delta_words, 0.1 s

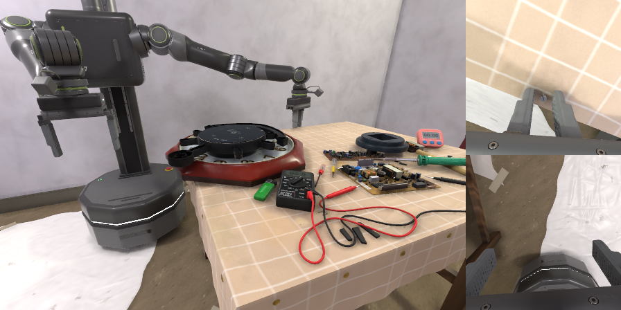R -347 152 465, 0 100 0, -95 0 -32, 110. L 283 227 931, 0 100 0, -79 0 -62, 21. Camera 795, -1 36 93, 100 3 0

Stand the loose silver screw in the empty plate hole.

R right 0 tipaway 0 L right 0 close 21
